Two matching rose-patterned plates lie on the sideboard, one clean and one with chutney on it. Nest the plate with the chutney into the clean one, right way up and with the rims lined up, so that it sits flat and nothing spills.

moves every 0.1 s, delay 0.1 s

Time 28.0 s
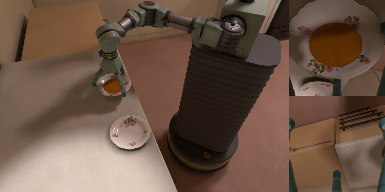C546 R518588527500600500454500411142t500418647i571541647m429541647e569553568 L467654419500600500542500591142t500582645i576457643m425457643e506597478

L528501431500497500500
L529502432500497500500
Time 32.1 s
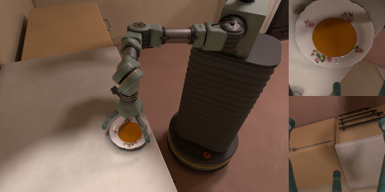C546 R518588526500600500454500411142t500418647i571541647m429541647e569553568 L488654366500600500534501594142t500598636i585451637m416451636e496600435

L531455522
L527464520
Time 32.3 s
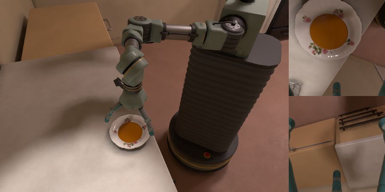C546 R518588526500600500454500411142t500418647i571541647m429541647e569553568 L491646368499600499534501594142t500598636i585451637m416451636e497595438

L520475514
hold
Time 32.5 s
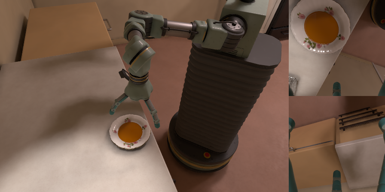C546 R518588527500600500454500411142t500418647i571541647m429541647e569553568 L496640371499600500534500594142t500598636i585451637m416451636e497591440

hold
L503497502
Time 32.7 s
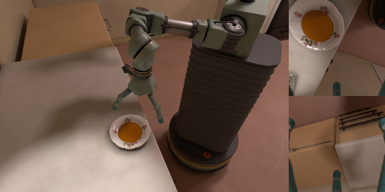C546 R518588527500600500454500411142t500418647i571541647m429541647e569553568 L498637373499600500534500594142t500598636i585451637m416451636e498589442

hold
hold
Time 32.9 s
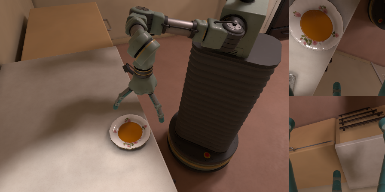C546 R518588526500600500454500411142t500418647i571541647m429541647e569553568 L499637373500600500534500594142t500598636i585451637m416451636e498589442

hold
hold
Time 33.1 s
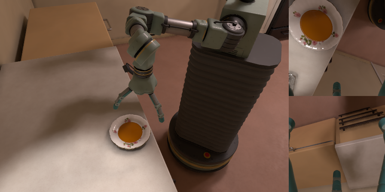C546 R518588526500600500454500411142t500418647i571541647m429541647e569553568 L499637373500600500534500594142t500598636i585451637m416451636e498588442

hold
hold
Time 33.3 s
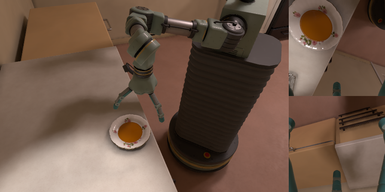C546 R518588526500600500454500411142t500418647i571541647m429541647e569553568 L499637373500600500534500594142t500598636i585451637m416451636e498588442

hold
hold
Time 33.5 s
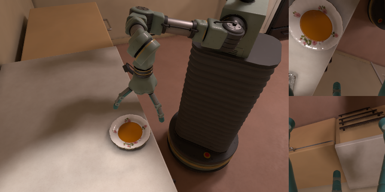C546 R518588526500600500454500411142t500418647i571541647m429541647e569553568 L499637373500600500534500594142t500598636i585451637m416451636e498588442

done
